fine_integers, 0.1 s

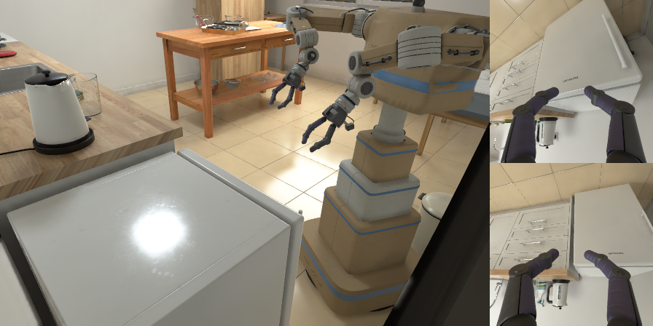R 436 -201 932, 62 16 -77, -26 97 0, 40, tips 0 -28 146, 0 29 147. L 466 181 934, 64 0 -77, 0 100 0, 40, tips 0 29 146, 0 -28 147. Base. Camera 932 1022 1409, -24 -83 -51, -96 27 2
43643,-20093,93222,-3230,24241,1121,4021,0,-2828,14648,0,2853,14687,46630,18052,93386,14,24448,27,4034,0,2883,14616,0,-2811,14699,0,0,0

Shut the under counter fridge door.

done
